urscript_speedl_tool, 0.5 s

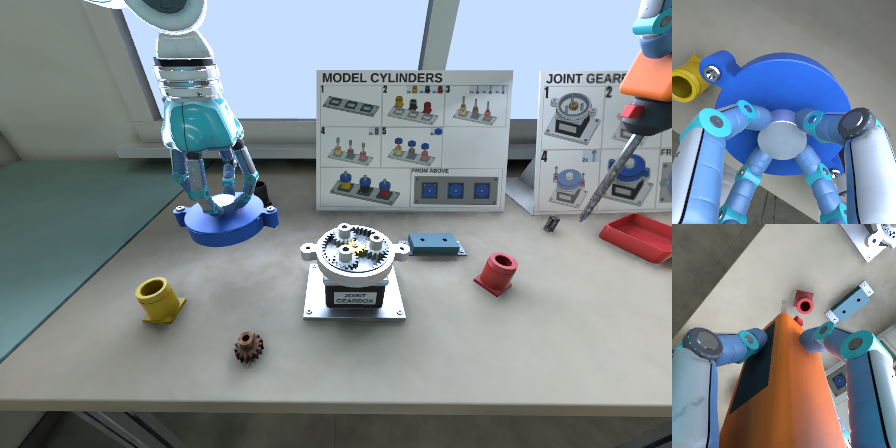R 243 -4 209, 0 100 0, 1 0 100, 35, tips 0 -24 122, 23 0 122, 0 24 122, -25 0 122. L -153 172 302, -1 100 -1, 1 1 100, 28, tips 0 20 123, 21 0 123, 0 -22 123, -20 0 123. Base. Head 0 35. Camera 1160, 0 58 82, 100 0 0

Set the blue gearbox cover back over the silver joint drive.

speedl(in_tool([0.000, 0.000, 0.000, 0.00, 0.00, 0.00]), a=5) # right
rq_move(214) # right
set_thumb([0.000, 0.000, 0.000]) # right
set_index([0.000, 0.000, 0.000]) # right
set_middle([0.000, 0.000, 0.000]) # right
set_ring([0.000, 0.000, 0.000]) # right
speedl(in_tool([-0.200, -0.042, -0.066, 0.00, 0.00, -0.02]), a=5) # left
rq_move(228) # left
set_thumb([0.000, 0.000, 0.000]) # left
set_index([0.000, 0.000, 0.000]) # left
set_middle([0.000, 0.000, 0.000]) # left
set_ring([0.000, 0.000, 0.000]) # left
set_base([0.000, 0.000, 0.000])
set_head([0.00, 0.00])
